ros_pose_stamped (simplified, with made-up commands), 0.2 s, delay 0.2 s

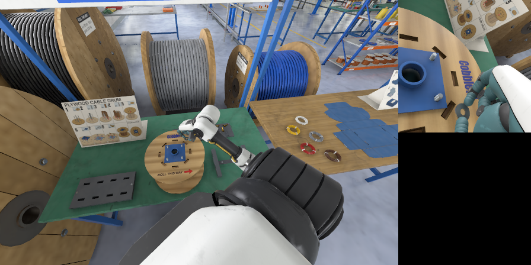R 399 -275 985, -1 3 -100, 94 35 0, 8, tips 18 30 106, 18 63 108, 6 44 65, -11 42 58, -22 41 53. Base. Head -41 51. Camera 48 -55 1546, 47 -41 -78, -66 -76 0
pose: {position: {x: 0.3985, y: -0.2746, z: 0.9845}, orientation: {x: -0.570, y: -0.821, z: -0.010, w: 0.012}}
gripper: {position: 0.0084}
thumb: {thumb_x: 0.0178, thumb_y: 0.0302, thumb_z: 0.1064}
index: {index_x: 0.0179, index_y: 0.0632, index_z: 0.1081}
middle: {middle_x: 0.0061, middle_y: 0.0440, middle_z: 0.0650}
ring: {ring_x: -0.0105, ring_y: 0.0420, ring_z: 0.0580}
little: {little_x: -0.0220, little_y: 0.0411, little_z: 0.0526}
base: {forward: 0.0000, left: 0.0000, turn_left: 0.000}
head: {pan: -0.714, tilt: 0.891}

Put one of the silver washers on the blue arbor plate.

pose: {position: {x: 0.3955, y: -0.2362, z: 0.9848}, orientation: {x: -0.531, y: -0.847, z: 0.000, w: 0.003}}
gripper: {position: 0.0054}
thumb: {thumb_x: 0.0176, thumb_y: 0.0314, thumb_z: 0.1056}
index: {index_x: 0.0179, index_y: 0.0602, index_z: 0.1071}
middle: {middle_x: 0.0061, middle_y: 0.0440, middle_z: 0.0672}
ring: {ring_x: -0.0105, ring_y: 0.0421, ring_z: 0.0600}
little: {little_x: -0.0208, little_y: 0.0399, little_z: 0.0548}
base: {forward: -0.0001, left: -0.0002, turn_left: 0.000}
